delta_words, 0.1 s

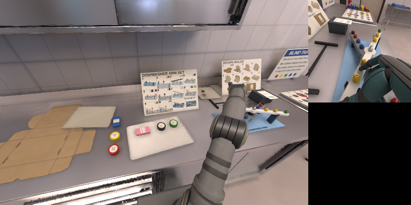R 510 454 568, -4 85 53, 97 15 -18, 53, tips 17 -7 104, 15 82 106, 5 36 62. Base. Camera 564, 0 60 80, 100 0 0

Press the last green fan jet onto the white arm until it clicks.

R down 11 away 2 tipnear 1 tipleft 1 close 15t487508501i494503498m500500500 B500500500
